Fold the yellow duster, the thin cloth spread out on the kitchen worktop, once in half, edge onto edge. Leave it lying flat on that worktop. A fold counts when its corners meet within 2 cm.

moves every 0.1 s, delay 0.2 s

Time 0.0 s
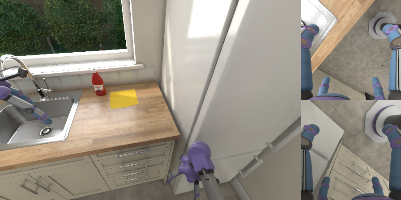C539 R552699320500600500401500485195t500390679i609500679m500609679r391500679 L384583320500600500599500515195t500610679i610500679m500390679r390500679

hold
Li503500499r497500499
Li513500495r487500495
Li523500489r477500489
Li529500483r471500483
Li522500484r478500484
Li511500491r489500491
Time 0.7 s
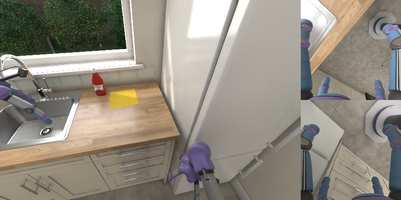C539 R552699320500600500401500485195t500390679i609500679m500609679r391500679 L384583320500600500599500515195t500610679i628500671m500390679r372500671

Li505500496r495500496
hold
Lt500499500i506500495m500501500r494500495
L502505512504494493500t500488500m500512500
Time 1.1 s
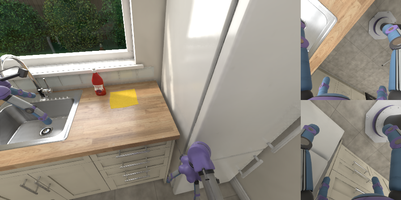C539 R552699320500600500401500485195t500390679i609500679m500609679r391500679 L384583320500600500599500515195t500610679i642500661m500390679r358500661

L506512530510485481500t500488500m500512500
L506516542512478473500t500490500m500511500
L505515543512476471500t500494500m500511500
L503513541511475471500t500495500m500511500
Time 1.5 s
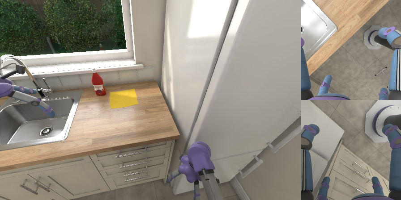C539 R552699320500600500401500485195t500390679i609500679m500609679r391500679 L387587328517598510594481528177t500598679i646500658m500402679r354500658

L499512538510475470500t500495500m500511500
L496511536508475469500t500493500m500511500
L495510534507475469500t500492500m500511500
L494509531506476469500t500492500m500511500
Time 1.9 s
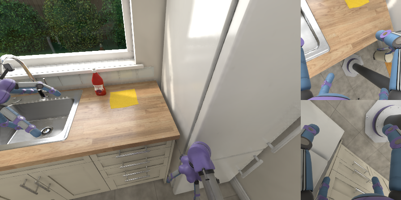C539 R552699320500600500401500485195t500390679i609500679m500609679r391500679 L388591346548580535561440552157t500591679i646500658m500415679r354500658

L495508528505478468500t500492500m500511500
L496507526504479468500t500492500m500512500
L496507525504479468500t500492500m500512500
L495506523504480468500t500492500m500512500
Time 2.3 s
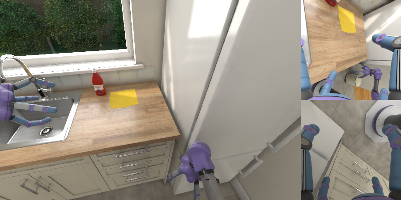C539 R552699320500600500401500485195t500390679i609500679m500609679r391500679 L387594359563550559509420559132t500580679i646500658m500429679r354500658

L495506522504482468500t500492500m500512500
L497504521503483468500t500490500m500512500
L498502521504483468500t500488500m500513500
L499501520504483469500t500488500m500513495
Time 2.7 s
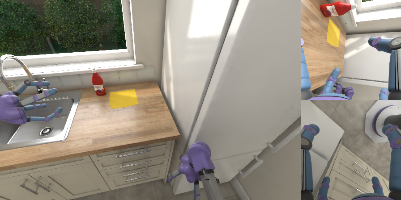C539 R552699320500600500401500485195t500390679i609500679m500609679r391500679 L384595370559514580450429549104t500568679i646500658m500445679r354500658

L499500520503484470500t500487500m500513490
L498499519502484470500t500487500m500511487
L498500519502484470500t500487495m500511489
L498500518502485471500t500487489m500510493
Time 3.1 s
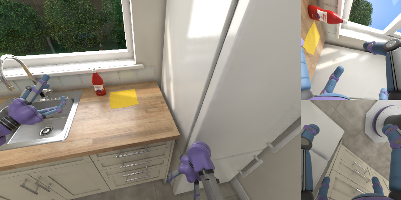C539 R552699320500600500401500485195t500390679i609500679m500609679r391500679 L383595378542490590418454533074t500554679i646500658m500460672r354500658

L498500518501485472500t500489488m500504497
L498502517499486473500t500488489m500504499
L499502516499487474500t500491496m500502499
L500504515498488475500t500501503i497500502m500505498r503500502
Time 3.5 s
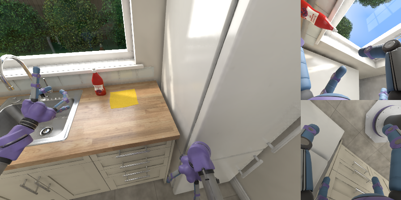C539 R552699320500600500401500485195t500390679i609500679m500609679r391500679 L381595386510476597401498510045t500535666i646500658m500470663r354500658

L500506515497488477500t500501502i499500500m500501500r500500499
L500509514496489478500t500500497i501500499r499500499
L502509513495490479500t500497495
L504511512494491480500t500497497
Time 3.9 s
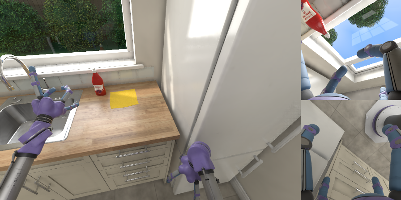C539 R552699320500600500401500485195t500390679i609500679m500609679r391500679 L380597392489479597404529495041t500533667i644500659m500473662r356500658

L505513513493491480500t500496499
L506515513493492481500t500497499i499500501m500502499r501500501
L509516512492493481500t500497498i493500506m500505497r507500506
L511517512491493482500t500499500i500500499m500499500r501500500
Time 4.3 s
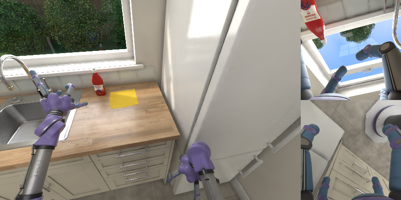C539 R552699320500600500401500485195t500390679i609500679m500609679r391500679 L381603398472494596419555480037t500529663i646500657m500473662r354500657

L514518513490494483500t500500501i502500498r498500499
L516519513490495483500i504500497m500497502
L518520513489495483500
L521520514488495483500
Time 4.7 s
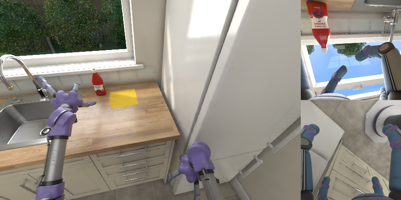C539 R552699320500600500401500485195t500390679i609500679m500609679r391500679 L385611403464515592438571465035t500528663i645500658m500473662r355500658

L525521515487496484500
L528520516487497485500
L531520518486498485500
L534520520485498485500
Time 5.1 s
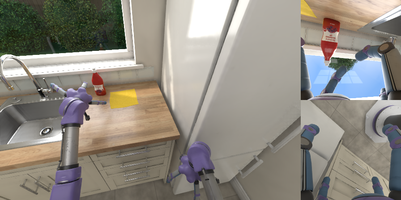C539 R552699320500600500401500485195t500390679i609500679m500609679r391500679 L397622410466542584462576447036t500528663i646500657m500472663r354500657

L536521522484498485500
L538520523483499486500
L537518522483499488500
L533515521485499489500
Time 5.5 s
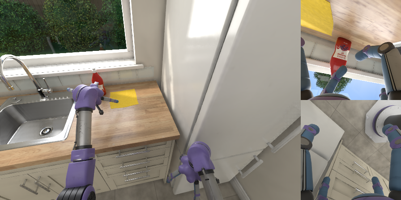C539 R552699320500600500401500485195t500390679i609500679m500609679r391500679 L410631417474563573478570432036t500528663i646500657m500472663r354500657

L528514519487499491500
L522513517488498492500
L519511515488498493500
L516509513489497493500
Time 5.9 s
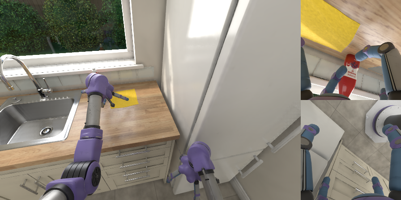C539 R552699320500600500401500485195t500390679i609500679m500609679r391500679 L425639426484582555490554417036t500528663i646500657m500472663r354500657

L513509511490497493500
L510509508491496494500
L507507506491495494500
L506506503491495494500
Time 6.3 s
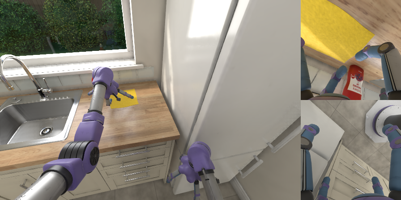C539 R552699320500600500401500485195t500390679i609500679m500609679r391500679 L431643431490590541499541409036t500528663i646500657m500472663r354500657

L503506501491494495500
L501506498491494495500
L500504496491493495500
L500502496494495496500
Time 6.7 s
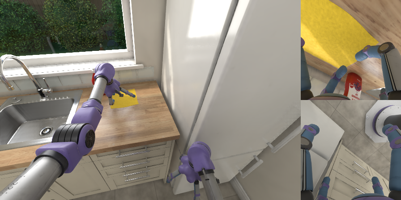C539 R552699320500600500401500485195t500390679i609500679m500609679r391500679 L433646431493595530509530405036t500528663i646500657m500472663r354500657

L501500498497498498500
hold
L500499500
hold
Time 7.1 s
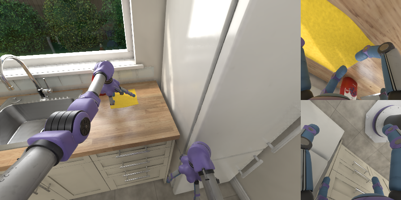C539 R552699320500600500401500485195t500390679i609500679m500609679r391500679 L433647429496598522516522404036t500528663i646500657m500472663r354500657

hold
L503506499
L507517497499500500500
L507521496
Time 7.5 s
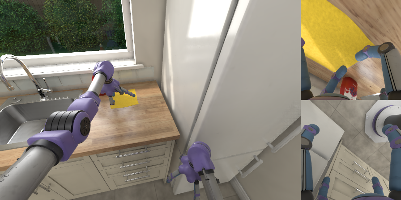C539 R552699320500600500401500485195t500390679i609500679m500609679r391500679 L433647429496597522516522404036t500528663i646500657m500472663r354500657

L504515498
L498509496
L491504490
L486503483499501500500
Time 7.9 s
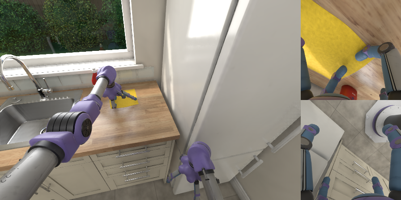C539 R552699320500600500401500485195t500390679i609500679m500609679r391500679 L435654428496598521516521404035t500527662i646500657m500472663r354500657

L482503478
L479503474500502500500
L475502469500502500500t500502502
L472503466499503500500t500503502
